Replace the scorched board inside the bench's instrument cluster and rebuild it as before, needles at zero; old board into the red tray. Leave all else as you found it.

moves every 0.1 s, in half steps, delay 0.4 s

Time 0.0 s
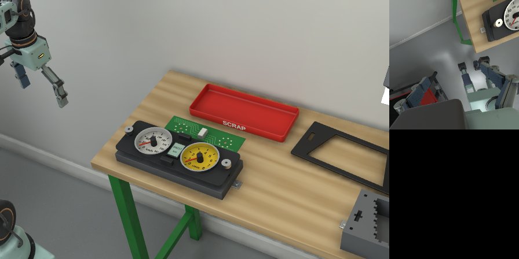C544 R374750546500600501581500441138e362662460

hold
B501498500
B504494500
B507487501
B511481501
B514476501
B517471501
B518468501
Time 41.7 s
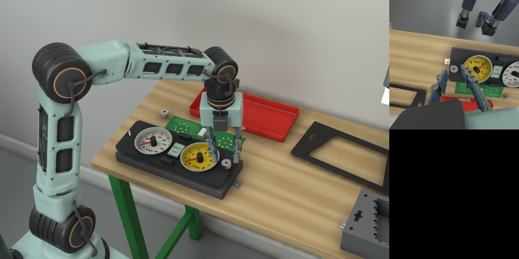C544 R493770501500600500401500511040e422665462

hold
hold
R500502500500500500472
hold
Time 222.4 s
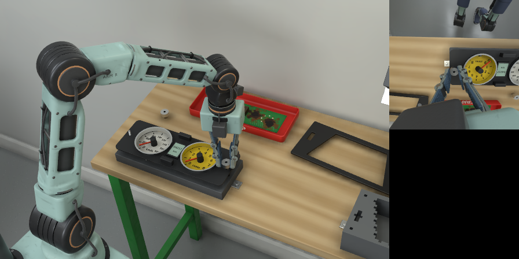C544 R493774501500600500405500531022e423666464

R500500500500456500500
R500502500500412500500
R500502498500394500500
R500500498500390500500
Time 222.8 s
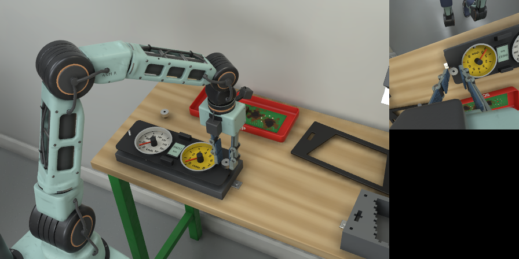C544 R493774501500600500415500552036e423666465

R500498500502390500500
R500500500500390500500
R500500500500390500500
R500500500500390502500
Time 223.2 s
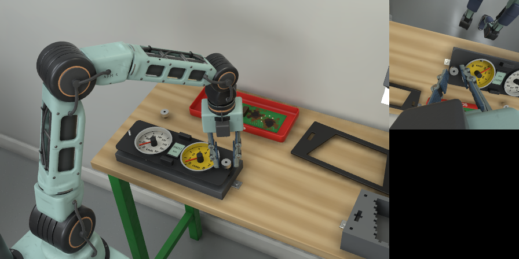C544 R493774501500600500400500491036e424666464

R500500498500390502500
R500500500500390500500
R500500500500392500500
R500500500500390500500
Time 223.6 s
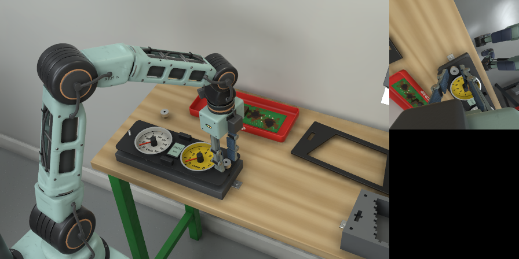C544 R493774501500600500440500420036e425666462

R500500500500390502500
R500500500500390502500
R500502500500390500500
R500500500500390500500
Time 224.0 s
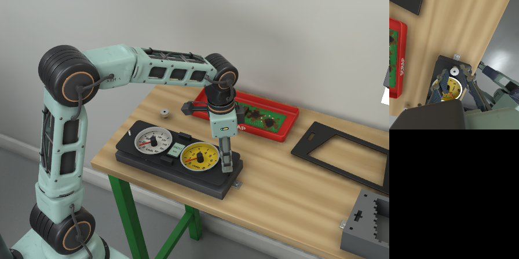C544 R493774501500600500519500402036e426666460

R500500500500390500500
R500500500500390500500
R500500500500390502500
R500500500500390502500
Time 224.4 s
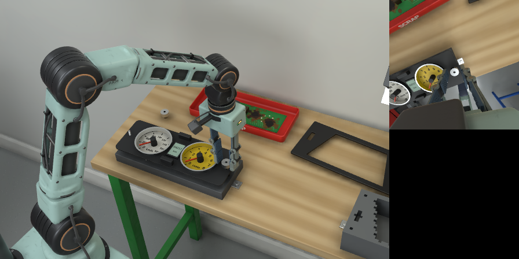C544 R493774501500600500591500458036e427666458

R500500500500388500500
R500500500502388500500
R500500500500390500500
R500500500500392500500
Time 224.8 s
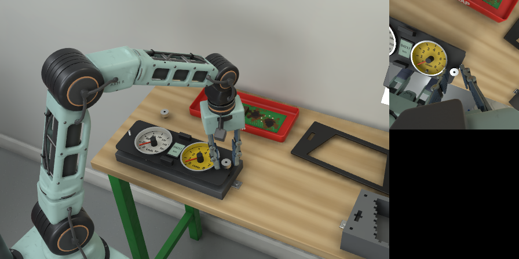C544 R493774501500600500596500529036e428666457

R498500500500392502500
R500500498500396502500
R502500500500432500500
R500500500500468500476
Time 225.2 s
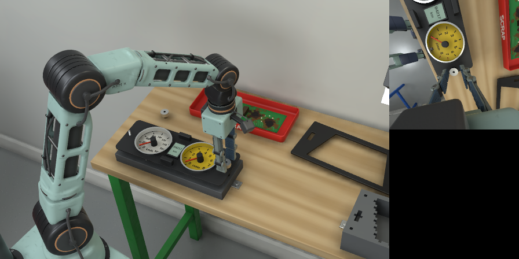C544 R493774501500600500533500594036e429666455

R500500500500490500500
R500500500500496500500
hold
hold
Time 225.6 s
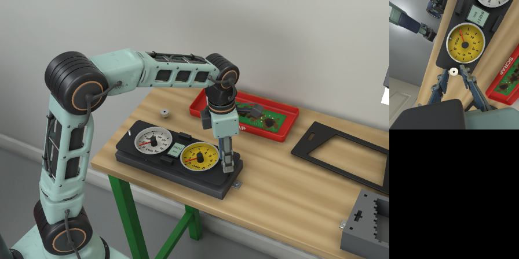C544 R493774501500600500480500598036e430666454

hold
hold
R500500502500546500500
R500500502500592500500
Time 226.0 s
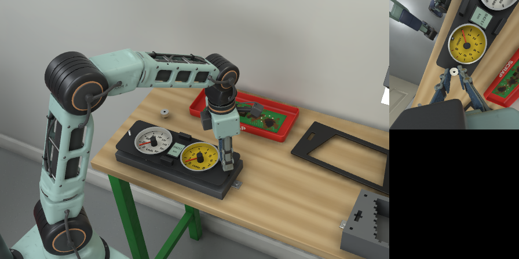C544 R493774501500600499478500598022e430666454

R500500502500608498500
R500500502500612498500
R500500502500612498500
R500500502500612498500
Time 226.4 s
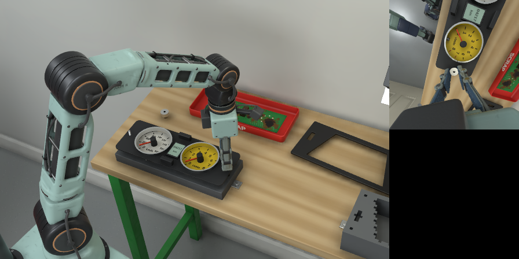C544 R493774501500600500501500600022e430666455

R500500502500610498500
R500500502500610498500
R500500502500610498500
R500500502500610498500
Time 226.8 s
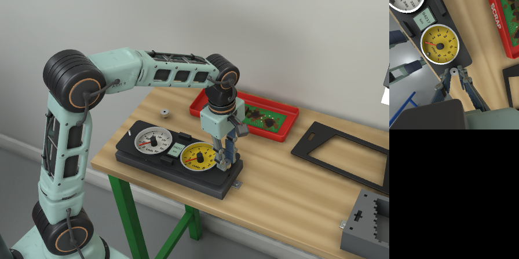C544 R493774501500600500575500566022e429666456

R500500502500610498500
R500500502500612498500
R499500504500612498500
R499500504498610498500
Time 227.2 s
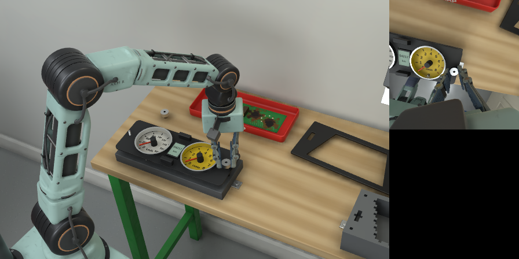C544 R493774501500600500599500489022e428666457

R500500502498608500500
R500500502500608500500
R500500502500610498500
R500500502500612498500
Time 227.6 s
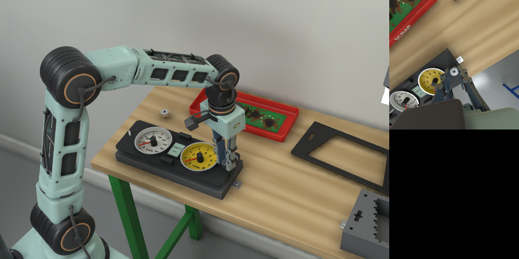C544 R493774501500600500557500418022e427666459

R500500502500612500500
R500500502500610500500
R500500502500610500500
R500500502500610500500
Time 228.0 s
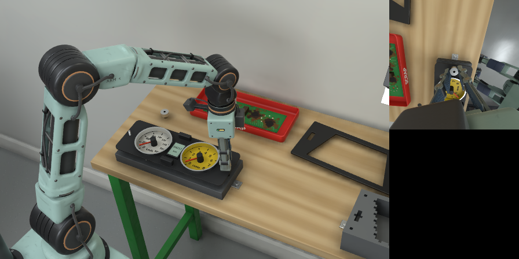C544 R493775501500600500468500405022e425666461

R500500502498610500500
R500500502498608500500
R500500502500610500500
R500500502500604500500
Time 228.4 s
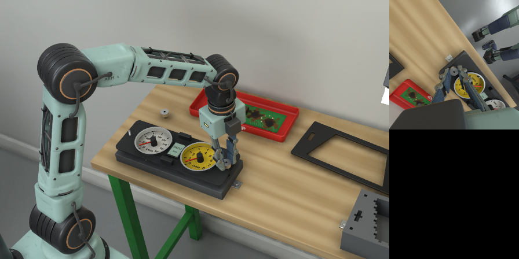C544 R493775501500600500413500451022e424666462

R500498502500568500500
R500498502500530500514
R500498502500512500500
R500500502500498500500
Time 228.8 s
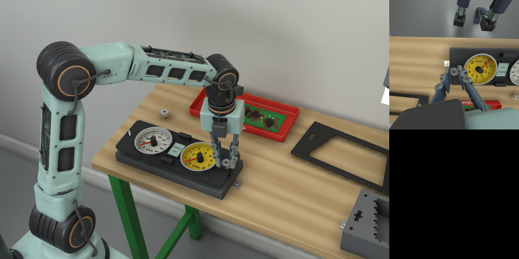C544 R493775501500600500405500531022e423666464

R500502500500456500500
R500500498500412500500
R500500498500394500500
R500500500500392500500
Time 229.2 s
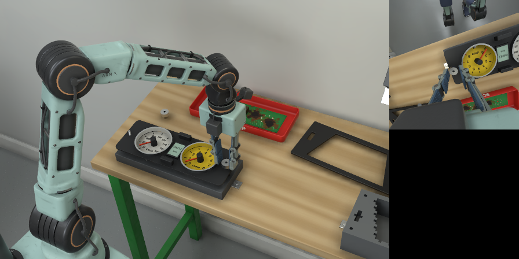C544 R493774501500600500415500552036e423666465

R500500500500390500500
R500500500500388500500
R500500500500390500500
R500500500500392500500
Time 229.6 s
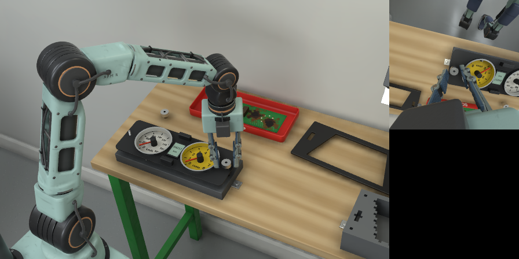C544 R493775501500600500402500481036e424666463

R500500498500390502500
R500500500500390502500
R500500500500390500500
R500500500502390500500
